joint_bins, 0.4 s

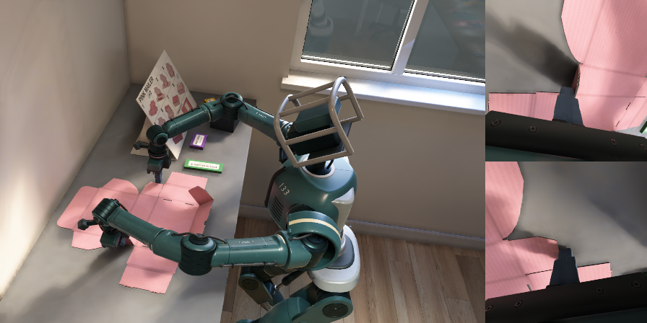R joints 97 32 -104 74 98 -81 46, 561 -202 862, 0 0 -100, -10 -100 0, 0. L joints 101 24 -111 57 -55 75 -159, 599 143 906, -3 -31 -95, -8 -95 31, 0. Torso joints 311. Base. Camera 245 1042 2031, 1 -77 -64, -99 -8 9

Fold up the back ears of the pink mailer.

128 128 128 128 128 128 128 0 129 96 121 126 114 124 158 0 128 128 128 128
